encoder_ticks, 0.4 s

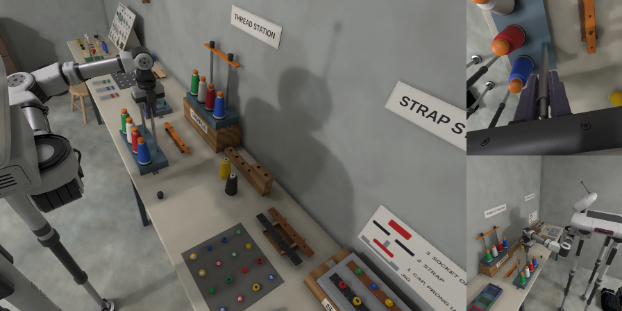R joints -97 102 78 106 76 98 -100, 586 322 238, 0 1 -100, 100 0 0, 13. Torso joints 662. Base. Camera 345 -571 830, 45 60 -67, 84 -54 8
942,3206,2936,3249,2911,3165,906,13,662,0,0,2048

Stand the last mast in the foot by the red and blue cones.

942,3206,2936,3249,2909,3165,907,34,662,0,0,2048
